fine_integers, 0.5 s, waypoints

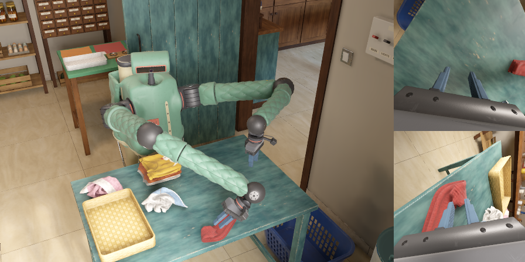R 937 -87 59, -22 -67 -71, -22 -67 70, 25. L 744 224 145, 0 0 -100, 49 -87 0, 44. Base. Camera 1937 -736 1282, -74 40 -54, 48 87 -1
93705,-8704,5905,23355,-3713,-1541,2461,74363,22393,14533,30372,7969,-43,4435,0,0,0

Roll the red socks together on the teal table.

92315,-5545,8308,25648,-495,-118,3839,74313,22364,14578,30372,7966,-40,4435,2,1,4
